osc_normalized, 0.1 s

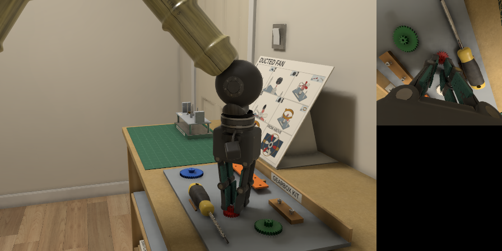R 449 -638 31, 0 0 -100, -3 100 0, 15. Base. Camera -169 -917 360, 82 52 -25, 53 -85 -1

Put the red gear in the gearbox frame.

[0.001, -0.002, 0.022, 0.000, 0.000, 0.000, 0.84, 0.000, 0.000, 0.000]
